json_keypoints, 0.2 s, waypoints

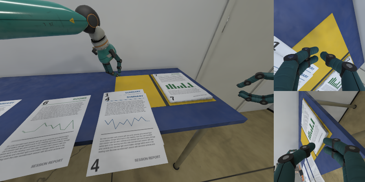R 484 -408 841, 62 56 -55, -39 -38 -84, 17, tips 0 -18 146, 12 16 146, -12 17 147. L 647 100 843, 36 -24 -90, 77 -48 43, 3, tips 0 11 145, 12 -10 147, -12 -10 147. Base. Head 0 35. Camera 196 0 1036, 82 0 -57, 0 -100 0
{"right": {"points": [409.4, -475.0, 906.5, 491.3, -400.5, 856.7, 476.6, -414.6, 825.4], "thumb": [0.0, -17.9, 145.7], "index": [11.5, 16.4, 146.3], "middle": [-11.5, 16.8, 146.7]}, "left": {"points": [604.3, 128.6, 951.0, 655.9, 94.7, 847.5, 638.2, 105.7, 837.7], "thumb": [0.0, 10.5, 145.0], "index": [11.5, -9.7, 146.9], "middle": [-11.5, -9.6, 146.6]}, "base": [0.0, 0.0, 0.000], "head": [0.000, 0.611]}

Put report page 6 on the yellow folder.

{"right": {"points": [408.7, -474.5, 906.9, 490.6, -400.0, 856.9, 476.0, -414.0, 825.8], "thumb": [0.0, -17.7, 145.6], "index": [11.5, 16.6, 146.3], "middle": [-11.5, 17.4, 146.7]}, "left": {"points": [603.8, 129.0, 951.3, 655.7, 95.0, 847.9, 637.7, 106.1, 837.9], "thumb": [0.0, 10.7, 145.1], "index": [11.5, -9.6, 146.9], "middle": [-11.5, -9.2, 146.5]}, "base": [-10.6, 8.7, -0.012]}
